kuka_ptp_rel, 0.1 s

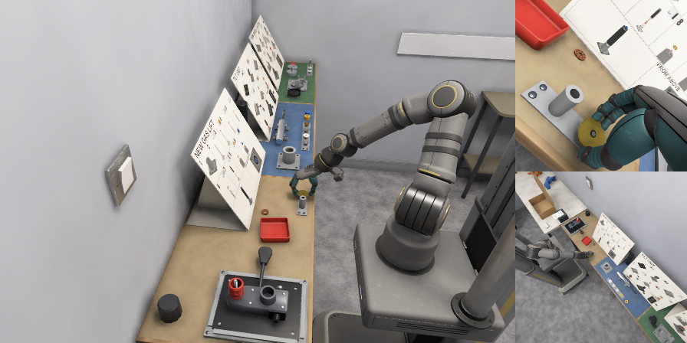R joints 119 36 66 131 -3 14 -59, 330 -244 23, 0 0 -100, 100 -2 0, 32, tips 13 16 104, 20 61 105, 5 60 105. Torso joints 450. Base. Camera 375 684 807, 9 -79 -61, -99 -12 1

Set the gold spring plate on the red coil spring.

PTP_REL {A1 0.21, A2 -0.21, A3 0.33, A4 0.00, A5 0.13, A6 0.19, A7 0.08}
GRIP(16.8)
